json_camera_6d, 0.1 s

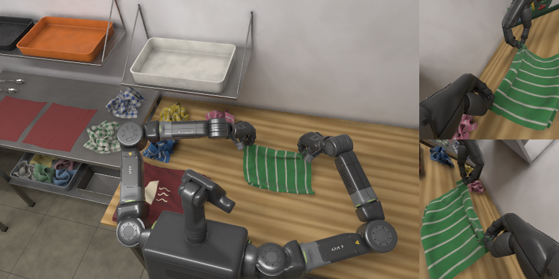R 373 55 1396, 4 54 84, -47 -73 49, 0, tips 17 45 121, 21 59 125, 4 57 125, -12 53 122, -28 55 109. L 157 17 1443, 20 55 81, -77 60 -22, 0, tips 15 -49 121, 21 -55 125, 5 -51 124, -12 -50 122, -28 -51 110. Base. Camera 1293, -10 -62 -78
{"right": {"position": [0.373, 0.055, 1.396], "rotation": [-0.881, 0.417, -0.223, -0.471, -0.734, 0.489], "gripper": 0.000, "thumb": [0.017, 0.045, 0.121], "index": [0.021, 0.059, 0.125], "middle": [0.004, 0.057, 0.125], "ring": [-0.012, 0.053, 0.122], "little": [-0.028, 0.055, 0.109]}, "left": {"position": [0.157, 0.017, 1.443], "rotation": [0.601, 0.581, -0.549, -0.773, 0.596, -0.217], "gripper": 0.000, "thumb": [0.015, -0.049, 0.121], "index": [0.021, -0.055, 0.125], "middle": [0.005, -0.051, 0.124], "ring": [-0.012, -0.050, 0.122], "little": [-0.028, -0.051, 0.110]}, "base": [0.000, 0.000, 0.000]}

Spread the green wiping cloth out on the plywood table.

{"right": {"position": [0.381, 0.046, 1.438], "rotation": [-0.900, 0.389, -0.196, -0.434, -0.766, 0.475], "gripper": 0.000, "thumb": [0.017, 0.056, 0.116], "index": [0.020, 0.048, 0.121], "middle": [0.004, 0.051, 0.122], "ring": [-0.012, 0.054, 0.122], "little": [-0.027, 0.055, 0.109]}, "left": {"position": [0.166, 0.007, 1.488], "rotation": [0.636, 0.559, -0.532, -0.742, 0.633, -0.221], "gripper": 0.000, "thumb": [0.017, -0.060, 0.116], "index": [0.020, -0.044, 0.121], "middle": [0.005, -0.049, 0.123], "ring": [-0.012, -0.049, 0.122], "little": [-0.028, -0.051, 0.110]}, "base": [0.000, 0.000, 0.000]}
